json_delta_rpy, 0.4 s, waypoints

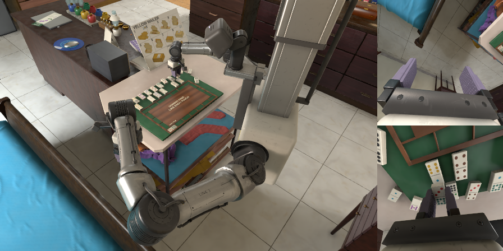R 570 -536 55, 0 0 -100, 48 88 0, 23. L 438 281 303, 0 0 -100, 0 -100 0, 94. Base. Camera 90 761 1010, 20 -67 -72, -95 -31 3

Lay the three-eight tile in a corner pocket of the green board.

{"right": {"position": {"x": -40.7, "y": 130.3, "z": 9.7}, "rotation": {"roll": 0.1, "pitch": 0.1, "yaw": -25.9}, "grip": 0.19}, "left": {"position": {"x": -0.3, "y": 0.3, "z": 0.0}}}
